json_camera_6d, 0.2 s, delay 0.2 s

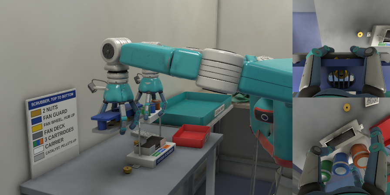R 16 53 1189, 1 98 20, 98 3 -20, 47, tips 0 -29 122, 85 0 117, 0 31 123, -85 0 118. L -77 83 944, 0 98 20, -31 -19 93, 61, tips 0 37 122, 31 0 122, 0 -37 122, -36 0 122. Base. Camera 1251, -1 -98 -20
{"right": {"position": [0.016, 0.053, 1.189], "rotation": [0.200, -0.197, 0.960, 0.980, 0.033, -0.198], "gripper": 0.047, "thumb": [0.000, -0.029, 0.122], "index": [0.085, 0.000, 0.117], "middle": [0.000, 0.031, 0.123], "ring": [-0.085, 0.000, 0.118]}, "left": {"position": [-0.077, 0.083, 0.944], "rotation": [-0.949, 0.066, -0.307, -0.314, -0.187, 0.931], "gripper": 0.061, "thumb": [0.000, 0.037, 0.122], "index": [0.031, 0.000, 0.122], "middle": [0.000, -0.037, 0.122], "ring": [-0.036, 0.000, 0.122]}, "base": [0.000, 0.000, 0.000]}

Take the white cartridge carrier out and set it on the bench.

{"right": {"position": [0.083, 0.040, 1.153], "rotation": [0.200, -0.198, 0.960, 0.980, 0.032, -0.197], "gripper": 0.032, "thumb": [0.000, -0.001, 0.108], "index": [0.077, 0.000, 0.122], "middle": [0.000, -0.007, 0.101], "ring": [-0.083, 0.000, 0.119]}, "left": {"position": [-0.076, 0.082, 0.944], "rotation": [-0.950, 0.065, -0.307, -0.314, -0.188, 0.931], "gripper": 0.045, "thumb": [0.000, 0.022, 0.119], "index": [0.013, 0.006, 0.116], "middle": [-0.001, -0.019, 0.118], "ring": [-0.016, 0.006, 0.117]}, "base": [0.000, 0.000, 0.000]}
